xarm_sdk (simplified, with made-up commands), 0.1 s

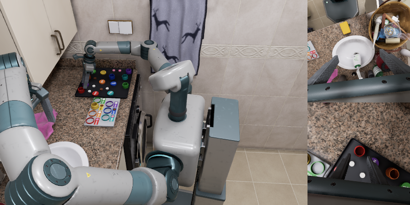R 711 -476 941, 28 19 -94, 54 -84 -1, 50. L 476 216 1300, 0 0 -100, 0 100 0, 128. Base. Camera -9 654 1918, 17 -72 -67, -98 -22 -1
right.set_servo_cartesian([711.1, -476.1, 940.9, -179.5, -19.8, 32.8])
right.set_gripper_position(332)
left.set_servo_cartesian([476.5, 216.2, 1300.1, 179.9, -0.1, -179.9])
left.set_gripper_position(850)
base.move(0.0, 0.0, 0.0)

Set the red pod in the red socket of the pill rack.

right.set_servo_cartesian([714.4, -475.4, 938.1, -180.1, -19.9, 32.8])
left.set_servo_cartesian([475.9, 216.2, 1300.3, 180.0, -0.1, -179.9])
base.move(0.1, 0.1, 0.0)
